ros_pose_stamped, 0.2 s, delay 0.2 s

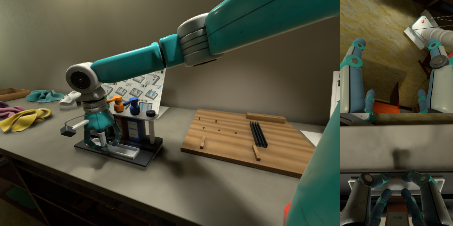R 533 -177 851, 2 -5 -100, 93 -36 3, 30, tips 0 -22 123, 22 0 123, 0 21 123, -22 0 123. L 347 300 1217, 0 0 -100, 0 -100 0, 126, tips 0 73 123, 73 0 123, 0 -73 123, -73 0 123. Base. Head -46 23. Camera 141 -66 1114, 64 -66 -39, -72 -70 0
right_pose: {position: {x: 0.5333, y: -0.1768, z: 0.8511}, orientation: {x: 0.824, y: 0.566, z: -0.006, w: 0.024}}
right_gripper: {position: 0.0301}
right_thumb: {thumb_x: 0.0000, thumb_y: -0.0221, thumb_z: 0.1234}
right_index: {index_x: 0.0220, index_y: 0.0000, index_z: 0.1234}
right_middle: {middle_x: 0.0000, middle_y: 0.0214, middle_z: 0.1234}
right_ring: {ring_x: -0.0216, ring_y: 0.0000, ring_z: 0.1230}
left_pose: {position: {x: 0.3469, y: 0.3004, z: 1.2169}, orientation: {x: 1.000, y: -0.001, z: -0.002, w: 0.000}}
left_gripper: {position: 0.1261}
left_thumb: {thumb_x: 0.0000, thumb_y: 0.0727, thumb_z: 0.1231}
left_index: {index_x: 0.0728, index_y: 0.0000, index_z: 0.1231}
left_middle: {middle_x: 0.0000, middle_y: -0.0728, middle_z: 0.1231}
left_ring: {ring_x: -0.0728, ring_y: 0.0000, ring_z: 0.1231}
base: {forward: 0.0000, left: 0.0000, turn_left: 0.000}
head: {pan: -0.797, tilt: 0.404}

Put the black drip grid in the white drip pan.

right_pose: {position: {x: 0.5213, y: -0.1608, z: 0.8545}, orientation: {x: 0.824, y: 0.565, z: -0.007, w: 0.024}}
right_gripper: {position: 0.0457}
right_thumb: {thumb_x: 0.0000, thumb_y: -0.0321, thumb_z: 0.1234}
right_index: {index_x: 0.0325, index_y: 0.0000, index_z: 0.1234}
right_middle: {middle_x: 0.0000, middle_y: 0.0324, middle_z: 0.1234}
right_ring: {ring_x: -0.0326, ring_y: 0.0000, ring_z: 0.1230}
left_pose: {position: {x: 0.3470, y: 0.3006, z: 1.2168}, orientation: {x: 1.000, y: -0.001, z: -0.002, w: 0.000}}
base: {forward: 0.0000, left: -0.0001, turn_left: 0.000}
head: {pan: -0.794, tilt: 0.403}
